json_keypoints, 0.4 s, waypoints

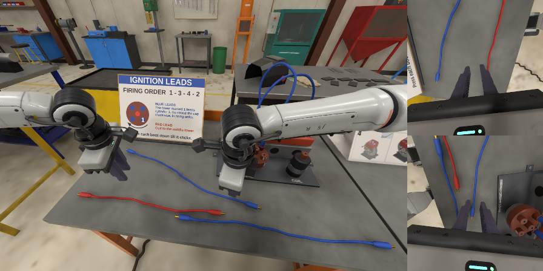R 385 -89 99, 12 -11 -99, 93 -35 15, 26. L 427 263 110, 13 6 -99, -99 -10 -14, 26. Base. Camera 155 1 505, 76 1 -65, 1 -100 0
{"right": {"points": [370.8, -75.2, 217.2, 363.7, -80.9, 95.3, 406.0, -96.8, 102.2]}, "left": {"points": [411.5, 255.3, 228.2, 405.0, 260.4, 106.4, 450.0, 264.9, 112.7]}, "base": [0.0, 0.0, 0.000]}

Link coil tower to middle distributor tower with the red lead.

{"right": {"points": [355.7, 23.1, 158.3, 326.7, -31.3, 52.8, 372.0, -37.3, 53.4]}, "left": {"points": [396.5, 356.9, 159.3, 380.7, 417.2, 54.3, 426.1, 412.4, 54.6]}}
